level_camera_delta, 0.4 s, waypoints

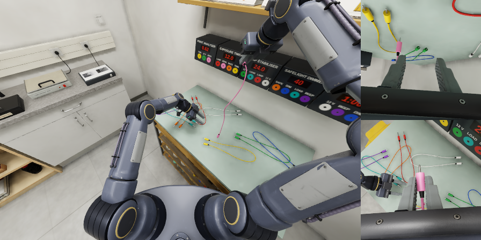R 263 221 502, -1 82 57, 100 0 2, 12. L 149 625 524, 76 62 -20, 26 0 97, 45. Base. Head 0 50. Camera 739, 0 77 64, 100 0 0

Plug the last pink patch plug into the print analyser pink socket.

R495484501500501500488 L500500500 B500500500
